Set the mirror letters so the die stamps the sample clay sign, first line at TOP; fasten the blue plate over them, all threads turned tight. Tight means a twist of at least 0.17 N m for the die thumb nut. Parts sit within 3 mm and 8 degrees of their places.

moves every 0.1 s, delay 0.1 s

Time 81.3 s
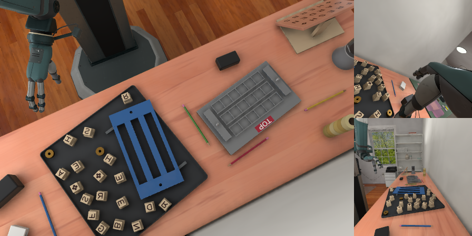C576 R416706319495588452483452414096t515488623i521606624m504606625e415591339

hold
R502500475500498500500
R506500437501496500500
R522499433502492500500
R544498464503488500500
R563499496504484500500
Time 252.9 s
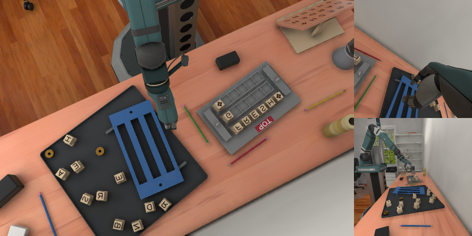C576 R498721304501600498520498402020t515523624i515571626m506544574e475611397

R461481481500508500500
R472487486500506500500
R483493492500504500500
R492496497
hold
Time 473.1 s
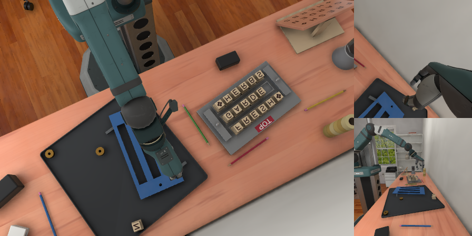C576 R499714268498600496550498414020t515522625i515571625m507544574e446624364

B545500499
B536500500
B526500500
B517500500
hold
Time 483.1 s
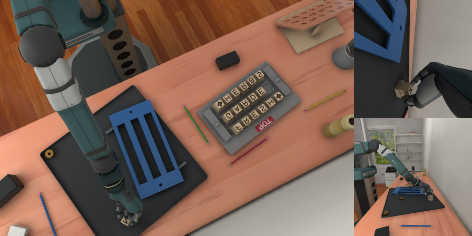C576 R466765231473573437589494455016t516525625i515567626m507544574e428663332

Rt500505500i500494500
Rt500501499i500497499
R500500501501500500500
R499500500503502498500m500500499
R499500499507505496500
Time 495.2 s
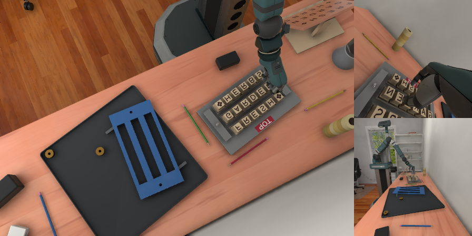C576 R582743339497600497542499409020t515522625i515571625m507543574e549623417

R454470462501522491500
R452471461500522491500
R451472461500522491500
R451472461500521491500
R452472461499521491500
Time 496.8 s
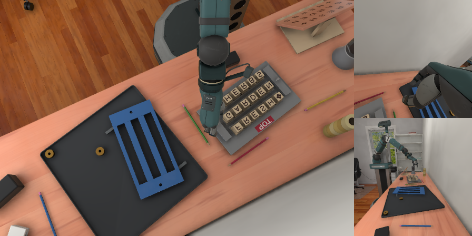C576 R535714299526596487467497406019t515523625i515571625m507543574e526623412

B467500500
B453500500
B447500501
B450500500
B461500500
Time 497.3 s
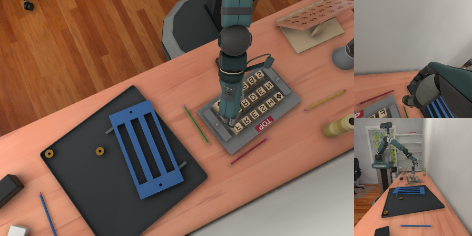C576 R551713307526596487467497406019t515523625i515571625m507543574e542623419

B478500500
hold
hold
hold
hold
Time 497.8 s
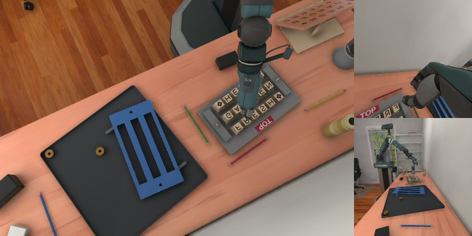C576 R560714311526596487467497406019t515523625i515571625m507543574e551623424

hold
hold
hold
hold
R492503499499503499500t500493500i500507500
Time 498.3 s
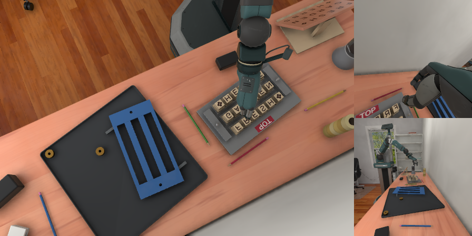C576 R560713311526596487467497406019t515523625i515571625m507543574e551623424

R482508496499506497500t500481500i500519500
R467515493498510495500t500476500i500524500
R455521491497514494500
R445526489496517492500i500508500
R439528488495519492500
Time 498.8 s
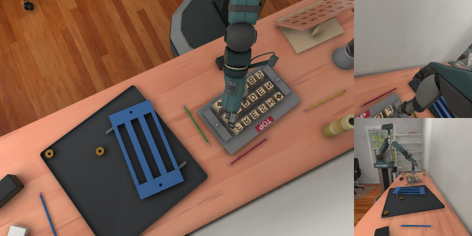C576 R549719308530594481455496411053t515501625i515594625m507543574e547626421

R437528488494519492500
R436528488494519492500
R436529488494518492500
R436529488493518492500
R437530488493518492500
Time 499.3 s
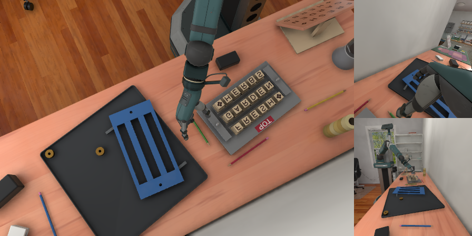C576 R518733301534586463428498430057t515498625i515596626m507543574e534639413

R437530488493517492500
R440530489493516492500
R444530490493514493500
R454532492494512495500
R464533494495509496500
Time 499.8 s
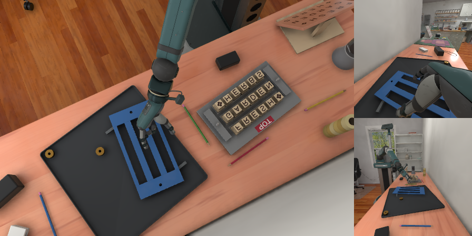C576 R489748294533576444412504453057t515498625i515596626m507543574e521660408

R479530497
R491523499498502500500
R498513500
hold
hold
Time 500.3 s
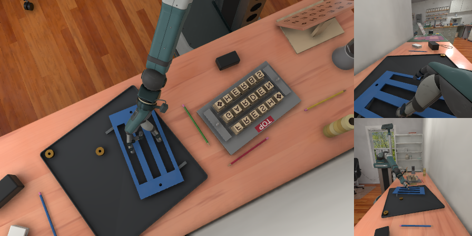C576 R479761292531572438408505460057t515498625i515596626m507543574e517676407

hold
hold
R499506500499500501500
R498512500498500502500
R497516500497500502500
R497515500497500502500
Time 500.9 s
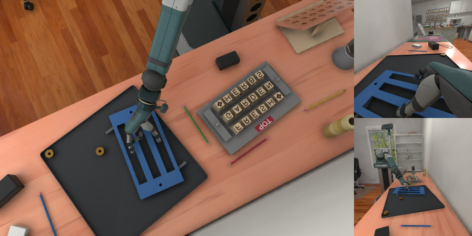C576 R478763292530572437408503460057t515498625i515596626m507543574e517678406

R499514500
R500512500
hold
hold
R499500501
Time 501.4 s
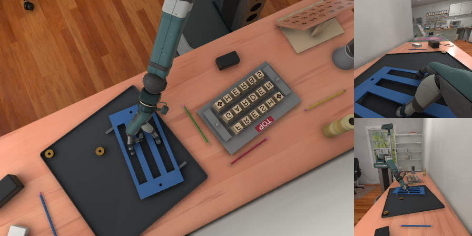C576 R478769292529570435408500460057t515498625i515596626m507543574e517685406

hold
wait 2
Rt500504500i500496500
hold
Rt500504500i500496500
Rt500504500i500496500
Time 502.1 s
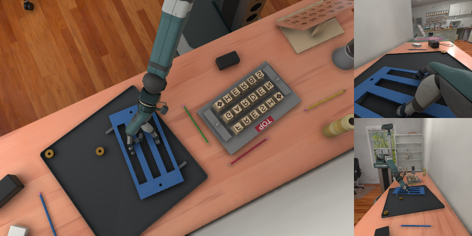C576 R478770292529570435408500460052t515501625i515592626m507543574e517685406

Rt500504500i500496500
Ri500496500
Rt500504500i500496500
Rt501514500i501486500m500500498
Rt501525499i502476499m500500497
Rt501527498i502474498m500500497
Rt501528497i502472497m500500497
Rm500500497
Rm500500497
Rm500500497
R500497500
R500492500m500500497
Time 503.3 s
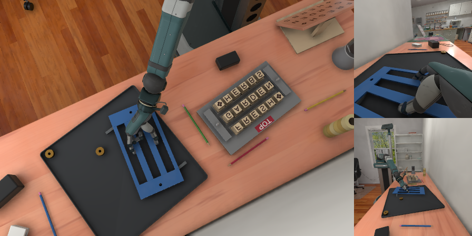C576 R478770292529570435408500460045t515505624i516588626m507543567e517685407

R500486500
R500481499
R501480500t504527498m500501498
R500482500
R500487501
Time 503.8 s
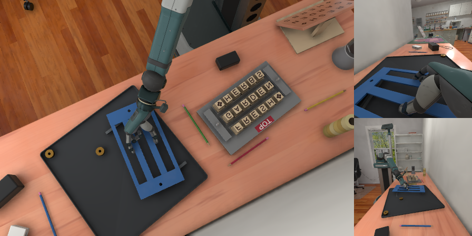C576 R478763292529570435408500460046t514505624i515588626m507544564e517679407

hold
hold
hold
R506496503500499500500
R513493506
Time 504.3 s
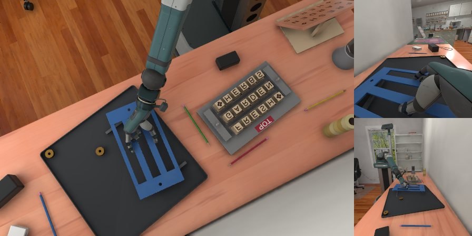C576 R478761292529570435408500460046t514505625i515588626m507544563e517676407

R522488510500498500500t505528497m500501499
R531486515500497500500
R540481519500496500500
R546479521500495500500
R549477522500494499500
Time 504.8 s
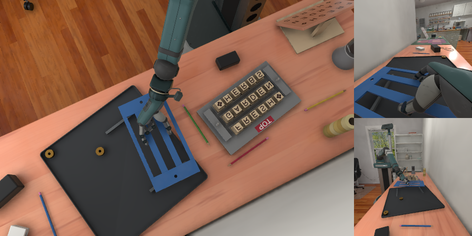C576 R492754299532570436410500455046t516505625i515588626m507545562e521662407

R550478522500494499500
R551478522500494499500
R551478522500493500500t502527497
R551477522500493500500
R551477522500493500500
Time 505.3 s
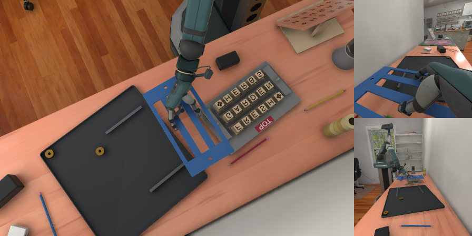C576 R516744310539570440416500446046t516505625i515588626m507545562e531642412

R551478522500493499500
R551478522500492499500
R552478522500492499500
R552478522500492500500
R551478522500491500500
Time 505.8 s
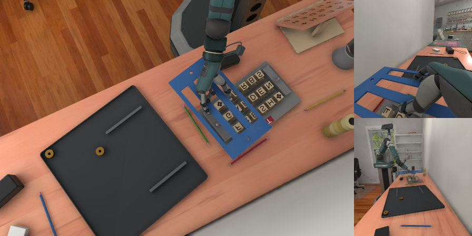C576 R541733322546569445423501436046t516505624i515588626m507545562e542628420

R551478522500491499500
R552477522500491499500
R552478522500491499500
R551478522500490499500
R550478521500490499500
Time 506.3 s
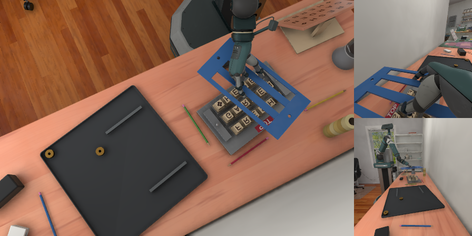C576 R566722334555569452434501425046t516505624i515588626m507545562e552617431

R545480519500491500500
R538483517500492500500
R529487513500494499500
R520491509500496499500
R511495504t501528497
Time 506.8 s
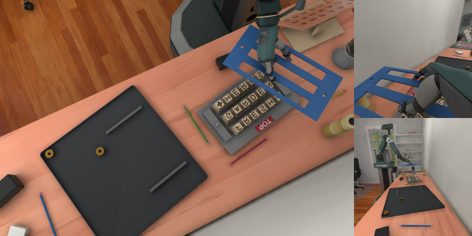C576 R585714342560569460444501417046t516505624i515588626m507545562e558610441

hold
hold
hold
R500499501
B503500500
Rt504527498 B508500500
